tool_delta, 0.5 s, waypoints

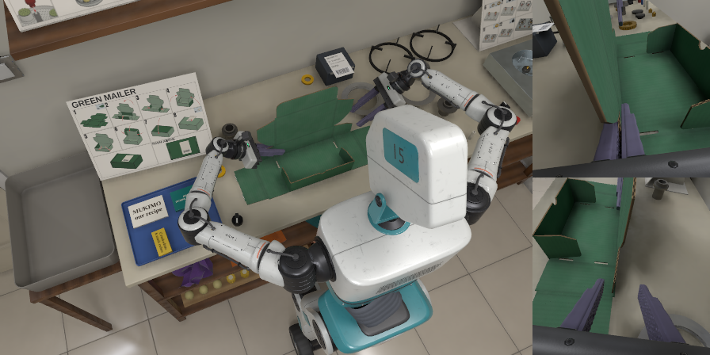R 304 1207 918, -69 70 -20, -30 -2 95, 55. L 23 1251 803, 79 53 30, 36 0 -93, 3. Base. Camera 1280, -2 87 48, 100 2 0

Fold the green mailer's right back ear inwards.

R489547533507493497500 L500500500500500500498 B500500500
